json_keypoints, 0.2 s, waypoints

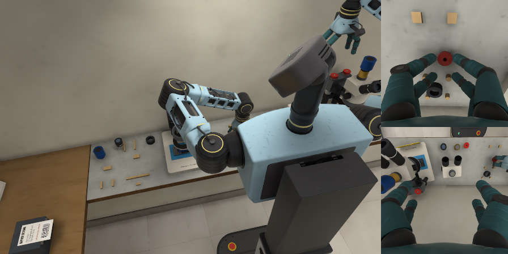R 381 -305 1290, 0 0 -100, 0 100 0, 101, tips 18 -59 131, 19 59 131, -19 59 131, -19 -59 131. L 373 34 903, 0 -1 -100, -1 100 -1, 25, tips 19 20 131, 19 -21 131, -19 -21 131, -19 21 131. Base. Camera -395 339 1875, 68 -7 -73, -19 -98 -8
{"right": {"points": [381.5, -304.8, 1410.4, 381.0, -365.5, 1290.3, 381.1, -244.0, 1290.4], "thumb": [18.4, -59.1, 131.2], "index": [18.6, 58.6, 131.2], "middle": [-18.6, 58.7, 131.3], "ring": [-18.6, -58.5, 131.3]}, "left": {"points": [373.3, 35.1, 1023.2, 373.0, 56.8, 903.1, 373.3, 12.0, 903.4], "thumb": [18.5, 20.2, 131.0], "index": [18.6, -20.8, 131.0], "middle": [-18.6, -20.7, 131.0], "ring": [-18.6, 20.9, 131.0]}, "base": [0.0, 0.0, 0.000]}

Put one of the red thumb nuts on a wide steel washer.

{"right": {"points": [381.6, -304.9, 1410.3, 381.1, -365.5, 1290.3, 381.1, -244.0, 1290.4], "thumb": [18.4, -59.7, 131.1], "index": [18.6, 58.4, 131.1], "middle": [-18.6, 58.7, 131.0], "ring": [-18.6, -58.5, 132.0]}, "left": {"points": [374.0, 35.5, 1008.8, 373.9, 57.8, 888.7, 373.8, 12.1, 888.9], "thumb": [18.5, 20.6, 131.2], "index": [18.6, -21.5, 131.2], "middle": [-18.6, -21.0, 131.2], "ring": [-18.6, 21.5, 131.2]}, "base": [0.1, 0.2, 0.000]}
